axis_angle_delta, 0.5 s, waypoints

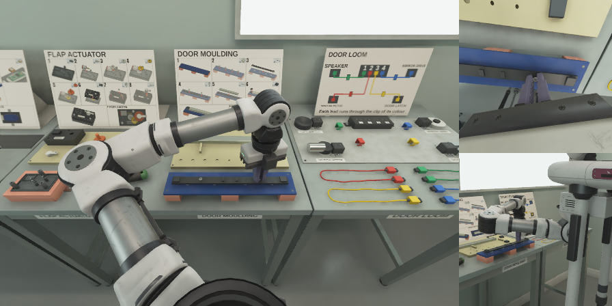R 627 -84 52, -1 1 -100, 34 -94 -1, 9. Base. Head 0 44. Camera 252 0 508, 72 0 -69, 0 -100 0

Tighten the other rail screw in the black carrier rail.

position: 0.1 0.0 0.0; rotation: 0.00 0.01 -1.00 65.8; gripper: 0.0
base: 0.0 0.0 0.0
